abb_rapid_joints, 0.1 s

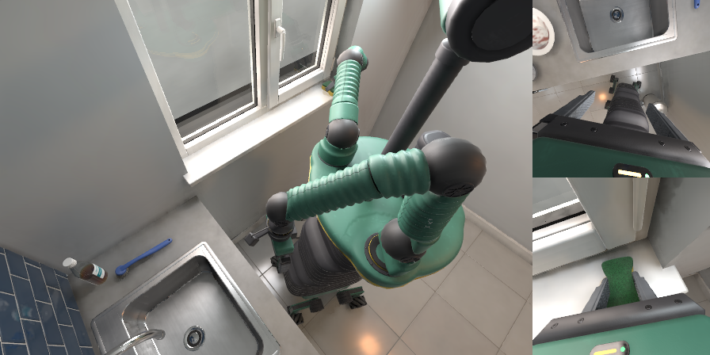R joints 112 68 -23 60 -113 -50 88, -208 -805 1104, 19 -51 -84, -94 -34 0, 48. L joints -14 5 3 126 0 49 17, 366 100 1251, 0 0 -100, 0 -100 0, 110. Torso joints 882. Base. Camera 463 349 2010, -14 -56 -82, -97 24 0
T_ROB_R: MoveAbsJ [112.3,67.8,-23.3,60.5,-113.0,-50.1,88.1], vmax, fine, tool0;
T_ROB_R: g_MoveTo 47.8;
T_ROB_L: MoveAbsJ [-13.8,5.3,3.5,125.6,-0.3,49.2,17.5], vmax, fine, tool0;
T_ROB_L: g_MoveTo 110.0;
Set_torso [882.3];
Set_base [0.0,0.0,0.0];

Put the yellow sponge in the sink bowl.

T_ROB_R: MoveAbsJ [109.6,62.7,-21.8,71.3,-110.2,-45.5,82.8], vmax, fine, tool0;
T_ROB_R: g_MoveTo 46.0;
T_ROB_L: MoveAbsJ [-13.8,5.5,3.4,125.4,-0.4,49.2,17.4], vmax, fine, tool0;
